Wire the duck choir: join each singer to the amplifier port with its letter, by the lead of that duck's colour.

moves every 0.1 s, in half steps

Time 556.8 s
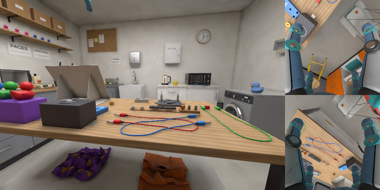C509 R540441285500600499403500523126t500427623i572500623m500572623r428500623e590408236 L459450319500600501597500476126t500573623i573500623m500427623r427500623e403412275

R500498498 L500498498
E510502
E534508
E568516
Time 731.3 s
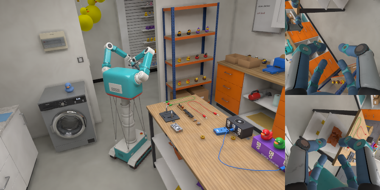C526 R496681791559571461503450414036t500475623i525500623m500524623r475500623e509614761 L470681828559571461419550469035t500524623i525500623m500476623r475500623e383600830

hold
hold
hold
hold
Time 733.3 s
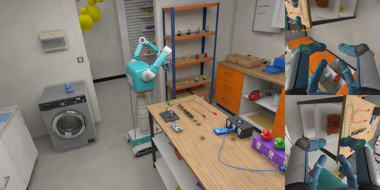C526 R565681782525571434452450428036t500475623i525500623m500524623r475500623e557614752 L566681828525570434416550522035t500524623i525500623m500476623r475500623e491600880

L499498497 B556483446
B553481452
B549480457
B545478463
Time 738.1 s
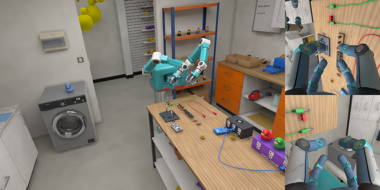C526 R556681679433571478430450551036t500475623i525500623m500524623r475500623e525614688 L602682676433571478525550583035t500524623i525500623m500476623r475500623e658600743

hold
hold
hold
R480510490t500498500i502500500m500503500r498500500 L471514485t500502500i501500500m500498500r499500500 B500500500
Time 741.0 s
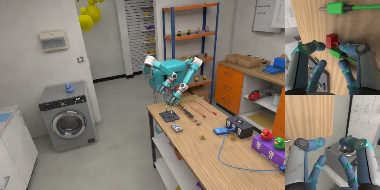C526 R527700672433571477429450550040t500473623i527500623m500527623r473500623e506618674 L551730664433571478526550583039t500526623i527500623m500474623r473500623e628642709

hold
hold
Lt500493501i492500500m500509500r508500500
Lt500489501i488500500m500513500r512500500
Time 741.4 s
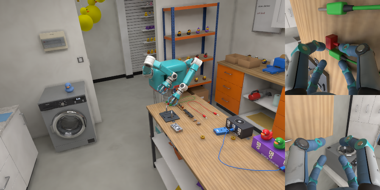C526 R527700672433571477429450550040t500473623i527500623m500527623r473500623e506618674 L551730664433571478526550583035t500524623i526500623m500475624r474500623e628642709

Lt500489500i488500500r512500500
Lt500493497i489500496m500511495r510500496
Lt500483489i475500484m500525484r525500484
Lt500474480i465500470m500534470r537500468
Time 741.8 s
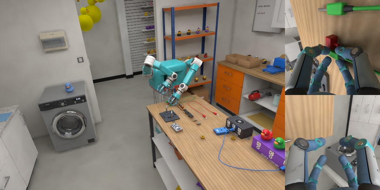C526 R527700672433571477429450550040t500473623i527500623m500527623r473500623e506618674 L551730664433570478525550583010t500515622i512500620m500492619r483500623e628642709

L500500500t500471477i467500469m500530471r539500464
Lt500477484i478500483m500520483r534500473
L499500502t500481488i482500488m500516488r532500477
hold
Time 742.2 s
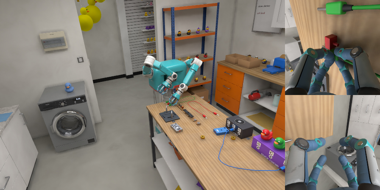C526 R527700672433571477429450550040t500473623i527500623m500527623r473500623e506618674 L551730664433571478525550583003t500514621i506500616m500497615r483500622e628642709

L499500502i482500487r532500476
Lm500517487
Lt500479486i480500485m500518485r534500474
Lt500476483i477500481m500522481r537500469
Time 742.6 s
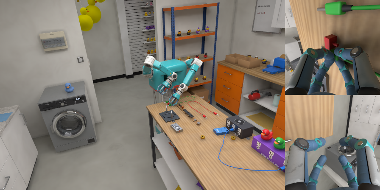C526 R528700672433571477429450550040t500473623i527500623m500527623r473500623e506618674 L551731664433570478525550583003t500514621i506500616m500497615r483500622e628643709

Lt500474480i474500477m500525477r539500464
Lt500473479i472500475m500526475r540500461
hold
L499486502i473500475
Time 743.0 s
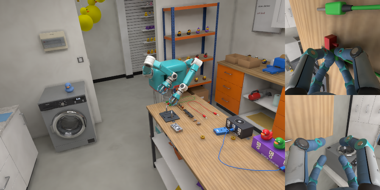C526 R528700672433571477429450550040t500473623i527500623m500527623r473500623e506618674 L551731664433570478525550583003t500513621i506500616m500497615r483500622e628643709

L499460502
L510436495t500475481i475500478m500524478r539500464
L528424489500496500500t500480487i480500486m500518486r534499474
L548426480500494500500t500482488i482500487m500516487r532499475
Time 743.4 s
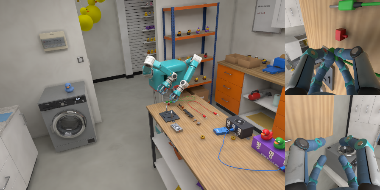C526 R527700672433571477429450550040t500473623i527500623m500527623r473500623e506618674 L554720663433571477525550583003t500513621i506500616m500497616r483500622e628632713

R499498502 L561434474500492500500r532499475
L569442470500490500500m500517487r532499475
L571444471500490500500
R512504509 L573444470500490500500
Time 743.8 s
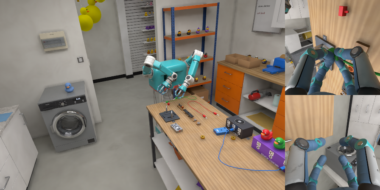C526 R527700672433571477429450550040t500473623i527500623m500527623r473500623e506618674 L568707656435571473519550584003t500513621i506500616m500497616r483500622e632622718

R536518518 L571444469500490500500
R560532527 L569446470500490500500
R576542535e592534505 L566448472500490500500t500482489r533499475
R583546540e598540512 L555456478500492500500
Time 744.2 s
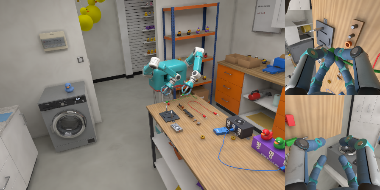C526 R539707677433571477429450550040t500473623i527500623m500527623r473500623e520623674 L583696649437571468512550586003t500513621i506500616m500497616r483500622e636617723

R581546539e591544515 L542466484
R571540533e575542516 L525478490500498500500r533499475
R553530524 L510488495r533499475
R532518516 Lr533499475
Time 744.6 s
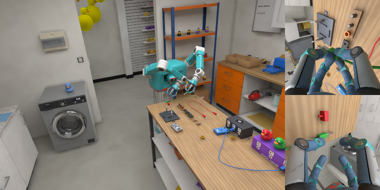C526 R554716684433570477430449550040t500473623i527500623m500527623r473500623e537632677 L590691646437571467510550586003t500514621i506500616m500497616r483500622e637615724

Lr533499475
Lr533499475
Lr533498474
R499498502 Lr533498474
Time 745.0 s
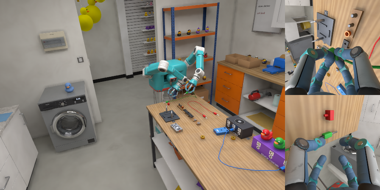C526 R556717685433571477429450550040t500473623i527500623m500527623r473500623e539633677 L590691646438571467510550586003t500514621i506500616m500497616r483500622e637615724

Lr533498474
R497500501 Lr533498474
R484514496 Lr533498474
R471532491498502499500 Lr533498474
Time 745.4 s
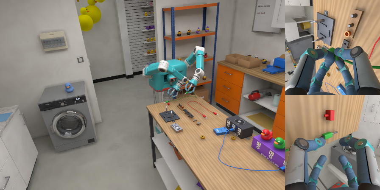C526 R555718685433571477429450550040t500473623i527500623m500527623r473500623e538634677 L590691646438571467510550586003t500514621i506500616m500497616r483500622e637615724

R465540491 Lr533498474
R467538492e492516486 Lr533498474
R472530494e495512492 Lr533498474
R481524495 Lr533498474
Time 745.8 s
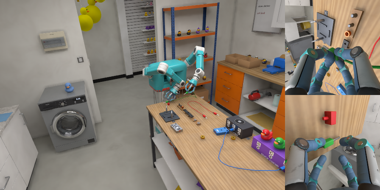C526 R548727682433571477430450551040t500473623i527500623m500527623r473500623e536637674 L590691646438571467510550586003t500514621i506500616m500497616r483500622e637615724

R484520496 Lr533498474
R486516497 L499496502t499482489r533498474
R492510499 Lt499482489r533498473
R497502501 Lt499482489r533498473
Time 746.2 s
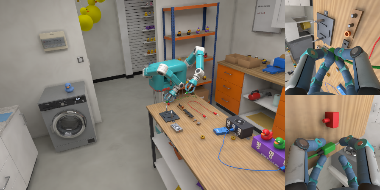C526 R545730682433571477430450551040t500474623i527500623m500527623r474500623e536640672 L590691646438571467510550586003t500514621i506500616m500497616r483500622e637615725

Lt499482489r533498473
Rt500499501r499500501 Lt499482489r533498473
Lt499482489r533498473
Rt500502501i496500500m500497500r502500501 Lt499482489r533498473
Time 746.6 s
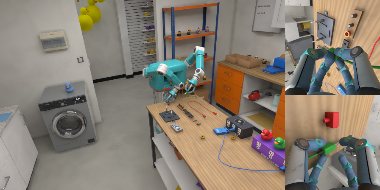C526 R545730682433571477430450551039t500474623i527500623m500527623r474500623e536640672 L590691647438571467510550586003t500514621i506500616m500497616r483500622e637615725

Rt500511500i488500500m500489500r511500500 Lt499482489r533498473
Rt500512500r511500500 Lt499482489r533498473
Rt500506500i489500500m500489500r511500500 Lt499482489r533498473
Rt500500499i494500500m500495500r500500499 Lt499482489r533498473
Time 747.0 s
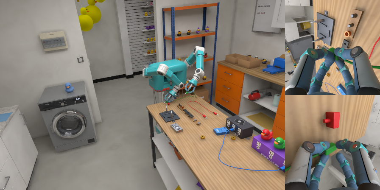C526 R545731681433571477430450551021t500483624i516500623m500517623r481500624e536640672 L590691646438571467510550586003t500514621i506500616m500497616r483500622e637615725

Rt500499499m500495500r499500499 Lt499482489r533498473
Rt500515493i484500490m500484491r519500490 Lr533498473
Rt500526484i469500475m500470477r535500476 Lr533497473
Rt500533474i463500460m500463462r544500459 Lt499482490r533497473
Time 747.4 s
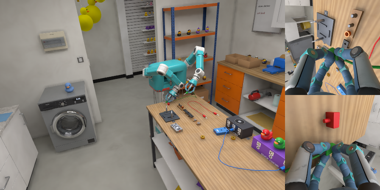C526 R545731681433571477430450551006t500486622i506500619m500505618r483500623e536640672 L590691646438571467510550586003t500514621i506500616m500497616r483500622e637615725

Rt500530477i469500468m500472471r543500461 Lt499482490r533497473
Rt500526480i470500471m500474474r543500462 Lr533497473
Rt500525481i471500474m500475476r542500463 Lt499482489r533497473
R499500502t500524482i472500475m500475477r542500464 Lt499482489r533497473
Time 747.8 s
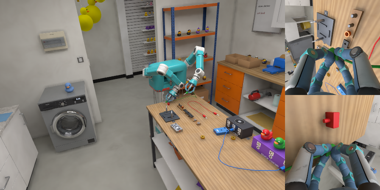C526 R545731681433571477430450551002t500489621i505500617m500504617r482500623e536640672 L590691646438571467510550586003t500514622i506500617m500497616r483500622e637615725

Rt500524483r542501465 Lt499482489r533497473
Rt500523483i473500476m500476478r541501465 Lt499482489r533497473
R499502502r541501466 Lt499482489r534497473
Rt500522484i474500477m500477479r541501467 Lt499482489r534497473
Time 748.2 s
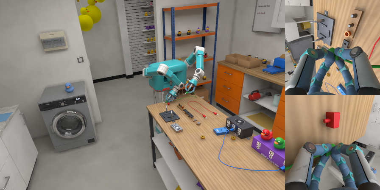C526 R545731682433571477430450551002t500489621i505500617m500504617r482500623e536640672 L590691646438571467510550586003t500514622i506500617m500497616r483500622e637615725

Ri474500478m500477480r540501467 Lt499482489r534497473
R497500501t500522485r540501468 Lt499482489r534497473
Ri475500479m500478481r540502468 Lt499482489r534497473
Rt499521485r540502468 Lt499482489r534497472
Rt499521486i475500480m500479482r539502469 Lt499482489r534497472
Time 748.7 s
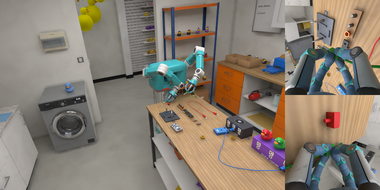C526 R545731682433571477430450551002t500489621i505500617m500504617r482500623e536640672 L590691646438571467510550586003t500514622i506500617m500497616r483500622e637615725

Rt499520486i476500481r539502470e515482516 Lt499482489r534497472
Rt499520486m500480483r538502470e527466531 Lt499482489r534497472
Rt499520487r538503471e534464541 Lt499482489r534497472
Rt499519487i477500482m500480484r538503471e533466542 L499496502498498499500t499482489r534497472
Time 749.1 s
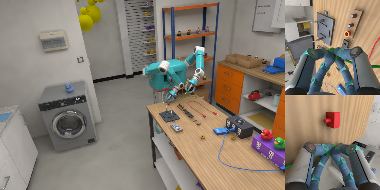C526 R545731681433571477430450551002t500489621i505500618m500504617r482500623e540635678 L590691647438571466510550586003t500514622i506500617m500497616r483500622e637615724

R499490502t499519487r538503471e520470533 L498488493495494502500t499482489r534497472
R499478502t499519487r538503471e501476515 L496476481492488505500t499482489r534497472
R497466501t499519488r537503472e488472508 L497470475488484508500t499482489r534497472
R497456501501498498500t499519488r537504472 L498464471486482508500t499482489r534497472
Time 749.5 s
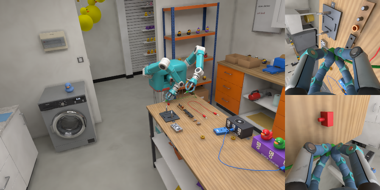C526 R545726681433571477429451551003t500489621i505500618m500504617r482500623e542629682 L589687642438565456500556583003t500514622i506500617m500497616r483500622e639615725

R499454504509482486500t499519488m500481484r537504472 L501460470484478509500t499482489r534497472
R497456503519466473500t499518488i478500482r537504472 L502454467483476511500t499482489r534497472
R496440500520458463500t499518488i478500483m500481485r537504473e393426494 L506454468485474511500t499482489r534497472
R499416497519458456500t499517489i479500484m500482486r536504474e360420503 L512452468486472510500t499482489r534497472
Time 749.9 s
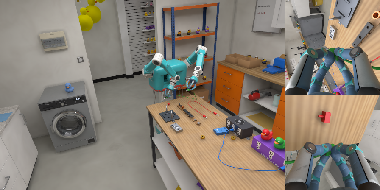C526 R546715681457586473410463525003t500489622i505500618m500504617r482500623e526616682 L590677634444555438481564574003t500514622i506500617m500497616r483500622e643614727

R509408488515464450500t499517489r536505474e340438504 L517452472486472510500t499482489r534497472
R515416478512474445500t499517489r536505474e335470500 L518452475488472508500t499482489r534497472
R521422467507480443500t498517489r536505473e341492502 L526452478490470509500t499482489r534497472
R520424463499482440500t498516489r536505473e352510508 L532452482493470508500t499482489r534497472
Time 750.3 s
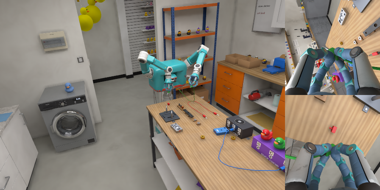C526 R550698676501597475400503505003t500488622i505500618m500504617r482500623e492607682 L595667628456546423461568562003t500514622i506500617m500497616r483500622e649615728

R520422463490486441500t498516490r536505474e366518515 L537454488495468509500t499483489r534496472
R519424462484492440500t498516489r536505473e385524521 L535454492495468509500t499483489r534496472
R517426460481498442500t498516490r536505473 L540458496497470507500t499483489r534496471
R517428460481502442500t498516490r536505473 L545460500500470506500t499483490r534496472
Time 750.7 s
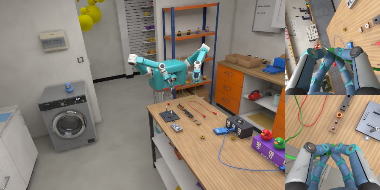C526 R556681667544583465411545497003t500488622i505500618m500504617r482500623e466612686 L605658625472542413444567550003t500514622i506500617m500497616r483500622e652613731

R516432463480502441500t498516490r536505473 L547462507502470505500t499483490r534496472
R513438464480502439500t498516490r536506473 L544464513505470504500t499483490r534496472e479464528
R513444471482496440500t498516490r536506473 L547466516505470504500t499483490r534496472e478464530
R511448476484486440500t498516490r536506473 L546470520507472505500t499483490r534496472e496478526
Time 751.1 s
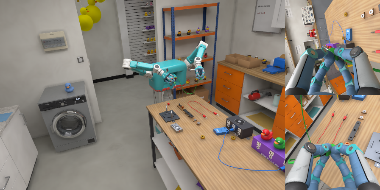C526 R560668659575551457440579488003t500488622i505500618m500504617r482500623e451623689 L615651628491544411432563538003t500514622i506500617m500497616r483500622e649606737

R508456484489470451500t498515490r536506473 L548474525509474504500t499483489r534496471e510484525
R507464488493456463500t498515491r536506473 L547476528511476504500t499483489r534496471
R505474491491460479500t498515491r536506473 L535480526509480504500t499483489r534496471
R502482494492470493500t498515491r536506473 L523488519508486501500t499483490r534496472
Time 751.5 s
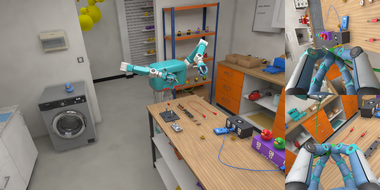C526 R562661657593529477465589470003t500488622i505500618m500504617r482500623e444630690 L624648633504550414425559531003t500514622i506500617m500497616r483500622e651603743

R503484497491478501500t498515491r536506473e527442519 L520490516506490500500t499483490r534496471
R501482496490480503500t498515491r536506473e524454516 L518488515504492501500t499483490r534496471
R499488497492480505500t498515491m500483486r536506473e523468507 L516490515504492501500t499483490r534496471
R498486495482482514500t498515491r536506473e527458512 L520488520508488501500t499483490r534496471
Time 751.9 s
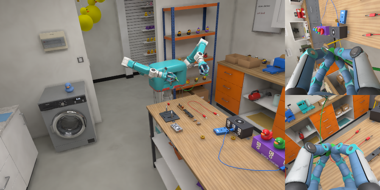C526 R562659656594531490468585458003t500488622i505500618m500504617r482500623e450619693 L628646636509553416423557528003t500514622i506500617m500497616r483500622e652602745

R499480491466488528500t498514492i480500485r536507473e533444525 L532486534512486502500t499483490r534496471
R498476489457494535500t498514492m500483487r536507473e531446531 L536484541514484503500t499483490r534496471
R497476486457500535500t498514492r536507473e522460527 L531486542513486501500t499483490r534496471
R494478481460506532500t498514492r535507474e519470524 L525488535511488500500t499483490r534496471e524504516
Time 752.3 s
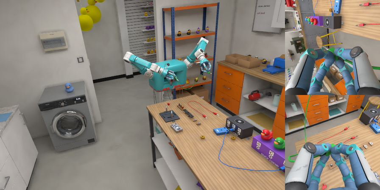C526 R561655653585549481451558435003t500488622i505500618m500504617r482500623e456609699 L635644644517561423419554524003t500514622i506500617m500497616r483500622e655600750

R494480481462508526500t498514492r535507474e517472522 L523490530511490500500t499483490r534496471e527506514
R496480481462508526500t498513492r535507474e517474522 L525490531510490502500t499483490r534496471
R494480481462508526500t498513492m500484487r535507474e520474520 L520488533510492502500t499483490r534496471
R491478478459508529500t498513492r535507474e526472521 L516490532509492499500t499483490r534496470
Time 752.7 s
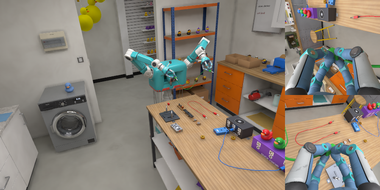C526 R559652647572557461438527426003t500488622i505500618m500504617r482500623e459603703 L640642650522567429417552523003t500514622i506500617m500497616r483500622e659600753

R491478473458508533500t498513493i481500486r535507474e530472518 L517490528509494499500t499483490r534496470
R493474467459508540500t498513493r535507474e531478508 L517492523508494501500t499483490r534496470
R493472463461508547500t498513493r535507474e533486493 L514492520506494500500t499483490r534496470
R489472462467504554500t498513493m500484488r535508474e532496478 L508494514504496500500t499483490r534496470
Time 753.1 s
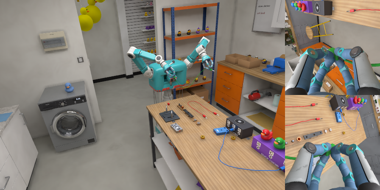C526 R557647639550562440433484427004t500487622i506500618m500504617r482500623e466599705 L644641655525570433417551522003t500514622i506500617m500497616r483500622e660599756

R489470462474498558500t498513492r534508474e534504468 L502496507t499483490r534496470
R490472460483494558500t498512493i481500487m500485489r534508475e536508462 Lt499483490r534496470
R489474462489494551500t498512493i482500487r533508476e537508465 Lt499483490r534496470
R491482478495496535500t498512493r533508476e526504478 Lt499483490r534496470
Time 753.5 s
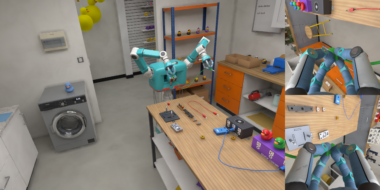C526 R555642631527570434449452428004t500487623i506500618m500505617r483500623e473600697 L644641655525571434416550522004t500514622i506500617m500497616r484500622e660599757

Rt498512493r533508476 Lt499483490r534496470
Rt498512493r533508476 Lt499483490r534496470
Rt498512493r533508476 Lt499483490r534496470
Rt498512493r533508476 Lt499483490r534496470
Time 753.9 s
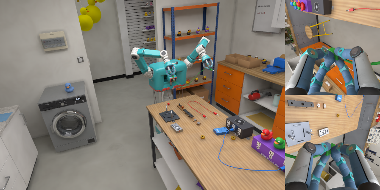C526 R554641631525571434451451428005t500487623i506500618m500505617r483500623e475600696 L644641655525571434417550522004t500514622i506500617m500497616r484500622e660599757

Rt498513493i481500486r533508475 Lt499483490r534496470
Rt498513493m500484488r534508475 Lt499483490r534496470
Rt498513493r534508475 Lt499483490r534496470
Rt498513493r534508475 Lt499483490r534496470
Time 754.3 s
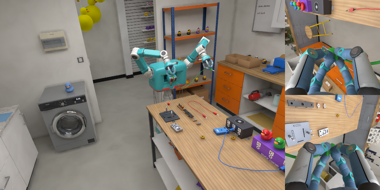C526 R554641631525571434451451428005t500487623i506500618m500505617r483500623e475600696 L644641655525571434417550522004t500514622i506500617m500497616r484500622e660599757

Rt498513493r534508475 Lt499483490r534496470
Rt498513493r533508475 Lt499483490r534496470
Rt498513493r533508475 Lt499483490r534496470
Rt498513492m500485488r533508475 Lt499483490r534496470
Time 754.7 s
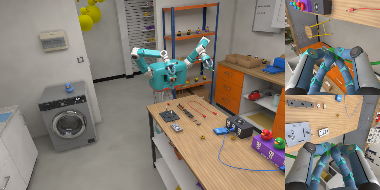C526 R554641631525571434451451428005t500487623i506500618m500505617r483500623e475600696 L644641655525571434417550522004t500514622i506500617m500497616r484500622e660599757

Rt498513493r533508476 Lt499483490r534496470
Rt498513492r533508475 Lt499483490r534496470
Rt498513493m500484488r534508475 Lt499483490r534496470
Rt498513493r534508475 Lt499483490r534496470
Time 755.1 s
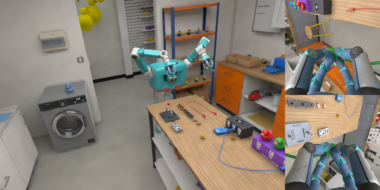C526 R554641631525571434451451428005t500487623i506500618m500505617r483500623e475600696 L644641655525571434417550522004t500514622i506500617m500497616r484500622e660599757

Rt498513492r534508474 Lt499483490r534496470
R497498501t498513493r534508475 L497498501t499483490r534496470
Rt498513493r534508475 Lt499483490r534496470 B497501496
Rt498513492i480500485m500484487r534508474 Lt499483490r534496470 B491501486
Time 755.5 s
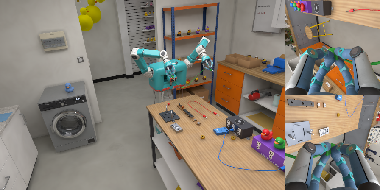C526 R553642631524571434450451429005t500486623i506500618m500505617r483500623e474600697 L642641654524571434417550523004t500514622i506500617m500497616r484500622e660599757

Rt498513492r534508474 Lt499483490r534496470 B483501475
R495492509t498513493r534508475 L495492509t499483490r534496470 B476500466
Rt498514492m500483487r535508474 Lt499483490r534496470 B469499458
Rt498515491i479500483m500482485r536508472 L498496501t499483490r534496470 B463498446
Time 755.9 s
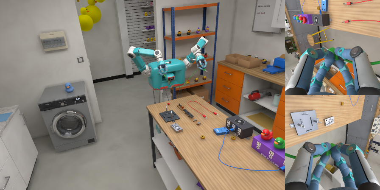C526 R535641645517571432442451435005t500486623i506500618m500505617r483500623e465600716 L627641658517571431420550532004t500514622i506500617m500497616r484500622e656599756

R498498501t498515491r535508472 L498498499t499483490r534496470 B458498433
Rt498515492m500482486r535508473 Lt499483490r534496470 B455497421
Rt498515491i478500483m500482485r536508472 L498498502t499483490r534496470 B452496413
R500498502t498515491r536508472 Lt499483490r534496470 B451496404
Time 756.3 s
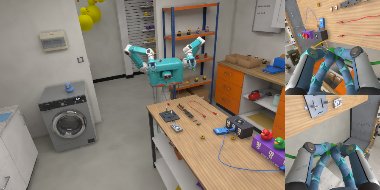C526 R510641670505571430432451445005t500487622i506500618m500504617r483500623e454601751 L603641667505571429426550545004t500514622i506500617m500497616r484500622e649599759

Rt497515491r536508472 L500498500500502500500t499483490r534496470 B451496396
Rt497515491r536508472 Lt499483490r534496470 B452495396
Rt497515491r536508472 L500498500t499483490r534496470 B455493400
Rt497515491r536508472 Lt499483490r534496470 B459492405
